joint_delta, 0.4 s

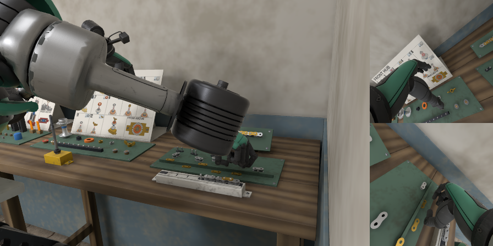R joints 47 56 -55 96 32 -104 116, 479 -397 29, 0 0 -100, 7 -100 0, 18, tips 17 24 106, 17 70 108, 6 44 74, -10 40 66, -21 39 59. L joints 58 3 -34 88 12 -100 34, 590 24 223, 0 0 -100, -100 0 0, 96, tips 15 12 123, 21 -106 124, 4 -106 125, -13 -107 122, -28 -104 102. Torso joints 284. Base. Camera -210 -598 370, 86 43 -28, 43 -90 -6

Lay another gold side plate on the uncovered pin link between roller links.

R501482501473497492517501t500500500i500500500m500500500r500500500l501500500 L500500500500500500500500 B500500500
